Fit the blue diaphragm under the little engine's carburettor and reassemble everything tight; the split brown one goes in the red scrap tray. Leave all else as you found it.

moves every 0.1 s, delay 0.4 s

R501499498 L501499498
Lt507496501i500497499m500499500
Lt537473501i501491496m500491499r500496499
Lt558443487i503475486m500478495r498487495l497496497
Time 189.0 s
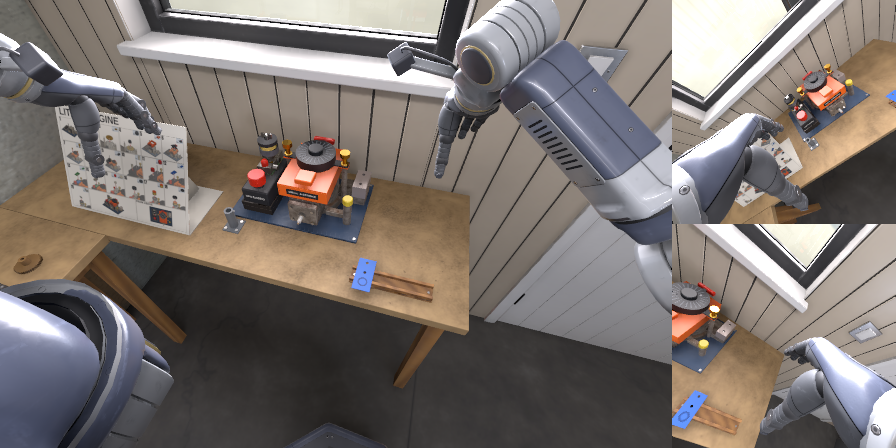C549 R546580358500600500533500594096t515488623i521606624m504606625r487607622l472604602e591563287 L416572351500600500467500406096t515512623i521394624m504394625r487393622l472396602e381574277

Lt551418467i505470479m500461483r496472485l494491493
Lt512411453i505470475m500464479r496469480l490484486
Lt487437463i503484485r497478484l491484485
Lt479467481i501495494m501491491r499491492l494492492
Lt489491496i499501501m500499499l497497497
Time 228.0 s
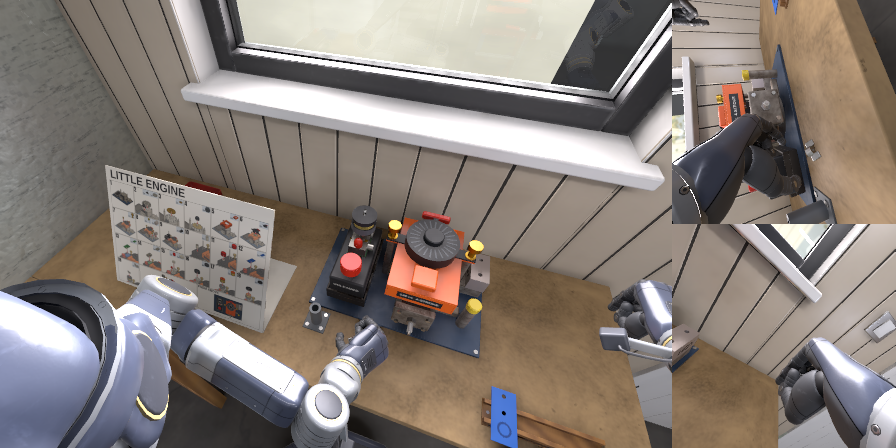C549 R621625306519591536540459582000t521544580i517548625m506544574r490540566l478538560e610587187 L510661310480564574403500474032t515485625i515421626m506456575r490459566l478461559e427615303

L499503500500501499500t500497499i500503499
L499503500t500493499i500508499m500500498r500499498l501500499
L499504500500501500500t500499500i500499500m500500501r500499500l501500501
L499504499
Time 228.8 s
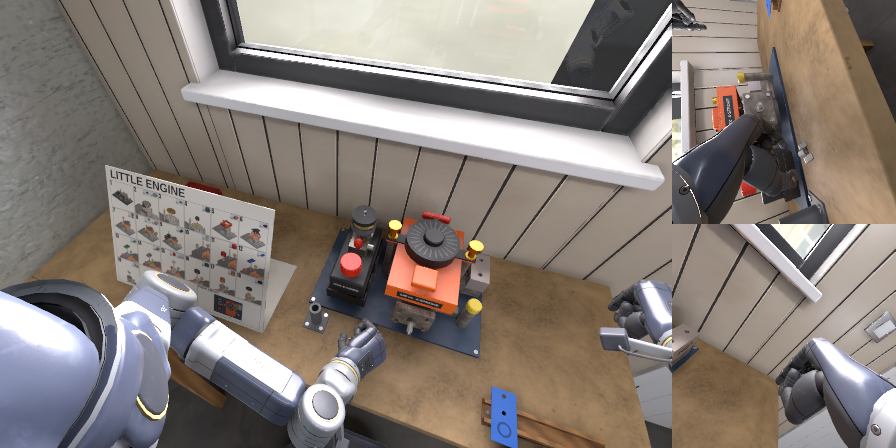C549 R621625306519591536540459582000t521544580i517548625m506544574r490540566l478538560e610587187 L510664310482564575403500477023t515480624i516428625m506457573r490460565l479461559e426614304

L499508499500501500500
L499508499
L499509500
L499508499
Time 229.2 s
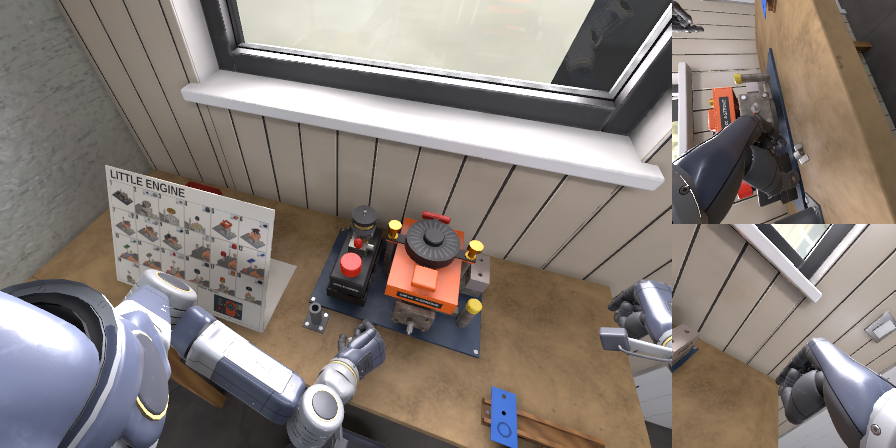C549 R621625306519591536540459582000t521544580i517548625m506544574r490540566l478538560e610587187 L510667310483564575403500478026t515482625i516425625m506456574r490459566l479461560e427614304

L499505499
hold
hold
Lt500495500i500504500
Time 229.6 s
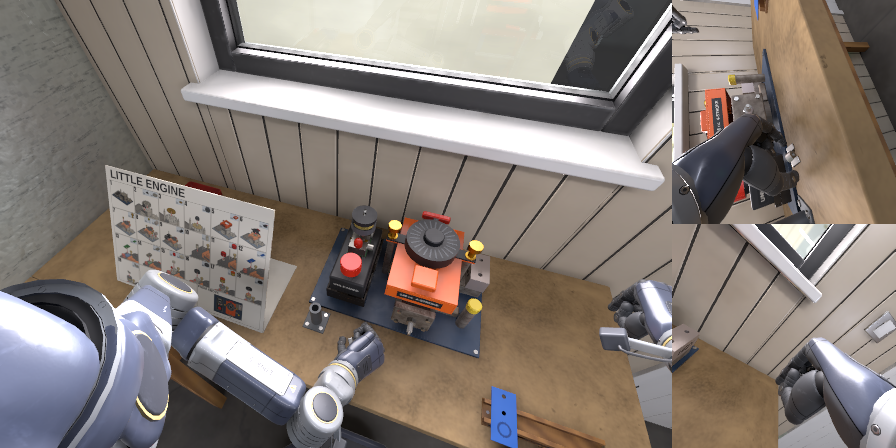C549 R621625306519591536540459582000t521544580i517548625m506544574r490540566l478538560e610587187 L509671310483564575402500478026t515482625i516425625m506456575r490459566l479461560e427615303

Lt500494500i500505500
Lt500494500
Lt500495500i500506500
Lt500495500i500506500
Lt500498500i500503500
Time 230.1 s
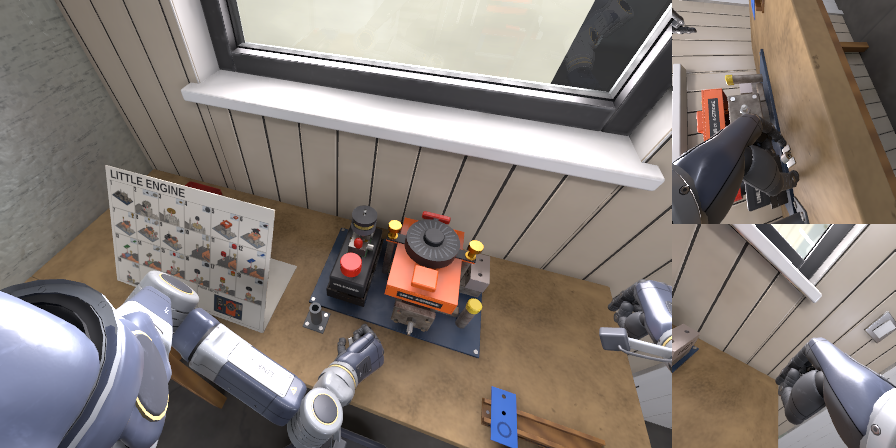C549 R621625306519591536540459582000t521544580i517548625m506544574r490540566l478538560e610587187 L510671310483564575402500478024t515480625i515425626m506456574r490459566l479461560e427615303

Lt501496499i501505499m500500499
Lt501493498i501508498m500500497r500500497l500500497
Lt501496499i501505499
Lt500494499i500506499m500500497
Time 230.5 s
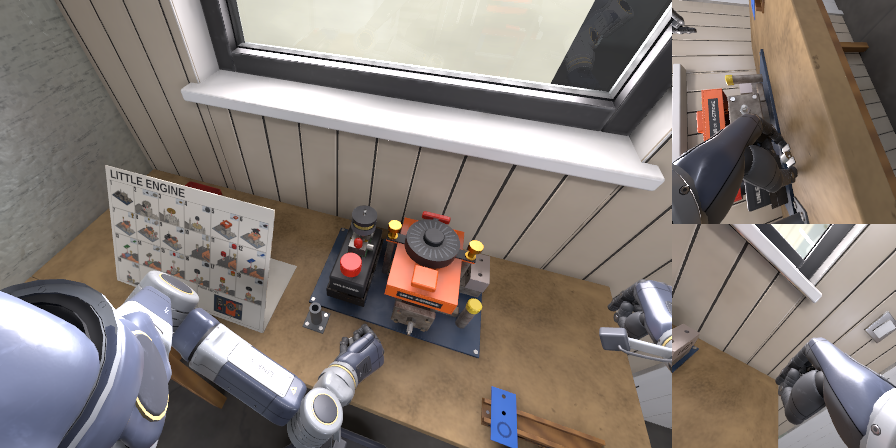C549 R621625306519591536540459582000t521544580i517548625m506544574r490540566l478538560e610587187 L510671310483564575402500478018t515475625i515429626m506456574r490459566l479461560e427615303

Lm500500497r500500497l501499498
Lm500500497
hold
L499499500
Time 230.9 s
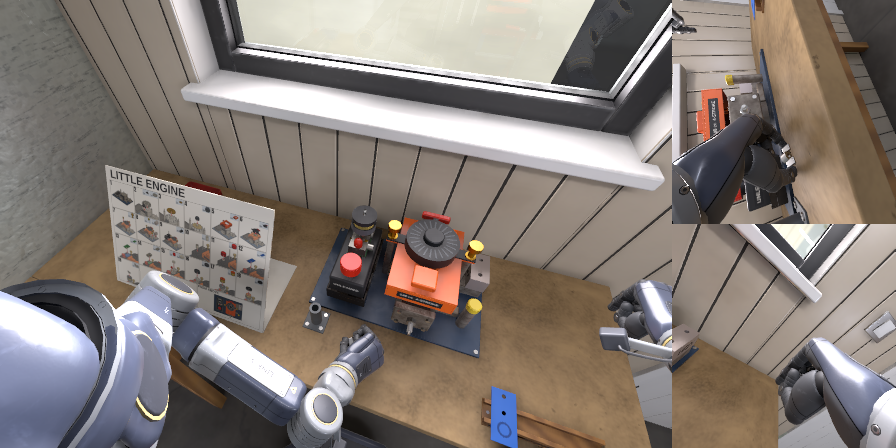C549 R621625306519591536540459582000t521544580i517548625m506544574r490540566l478538560e610587187 L509671310483564575402500478017t515475624i515430626m506456571r490460563l479461557e427615303

L499495500
L499490499
L500483499
L500478499499500499500
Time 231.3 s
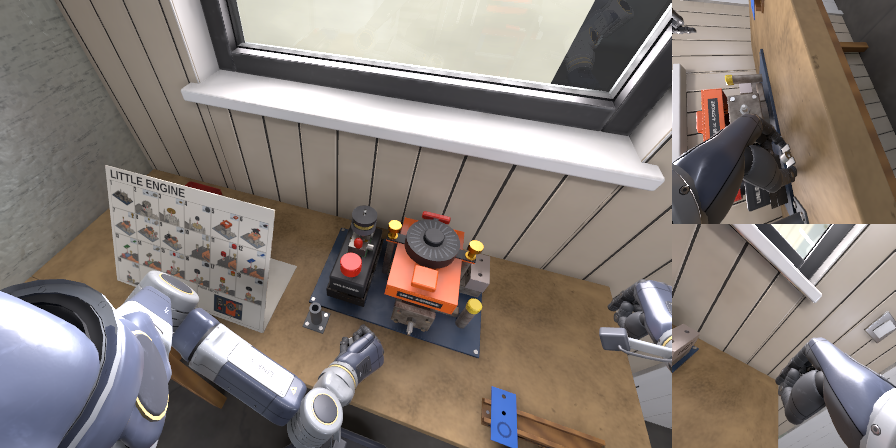C549 R621625306519591536540459582000t521544580i517548625m506544574r490540566l478538560e610587187 L509671310483564575402500478017t514475624i515430626m506456569r490459561l479460555e427615303

L502478497494499497500
L505483494489497494500
L507490492486496493500
L508495492485496492500
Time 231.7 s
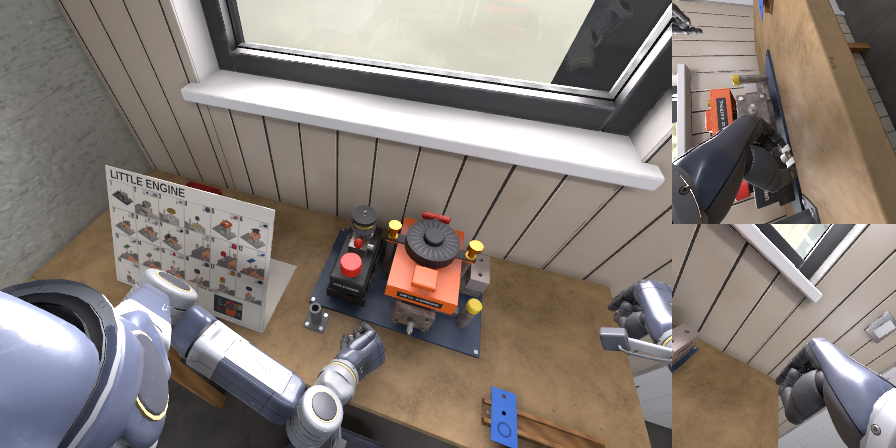C549 R621625306519591536540459582000t521544580i517548625m506544574r490540566l478538560e610587187 L510665310484565574402500478017t514475624i515430626m506456568r490459561l479460555e426613304

L508497492485497492500
L507499492484497492500
L507499492484496492500
L507499493485496492500
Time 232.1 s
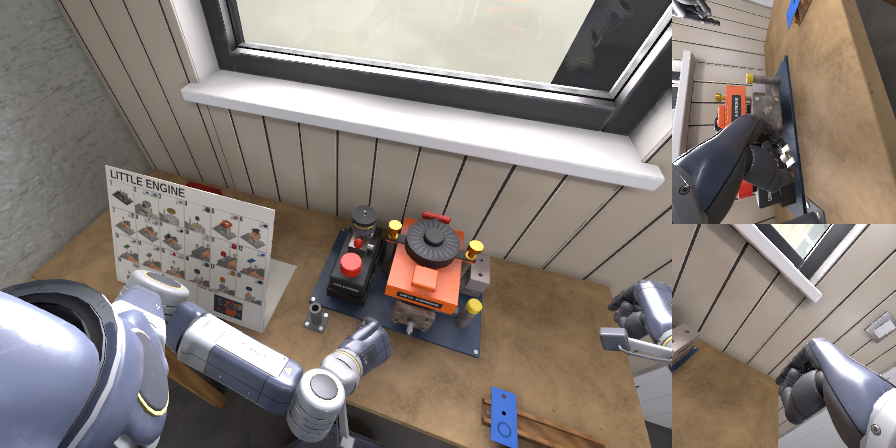C549 R621625306519591536540459582000t521544580i517548625m506544574r490540566l478538560e610587187 L512661307486578562403504474017t514475624i515429626m506456568r490459561l479460555e424613303

L507499493485497492500
L507499493484497492500
L507500492484497492500
L507500493485496493500
